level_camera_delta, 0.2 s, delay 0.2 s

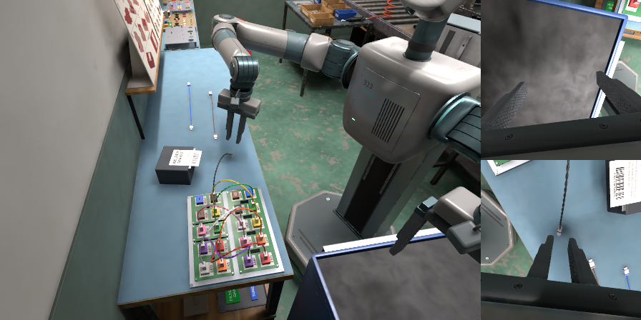R -28 606 735, -14 99 1, -92 -14 36, 27. L 309 446 171, 0 100 0, -47 0 88, 128. Base. Camera 1509, -1 70 72, 100 1 0

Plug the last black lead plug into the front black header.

R515533512506518515500 L500500499 B500500500
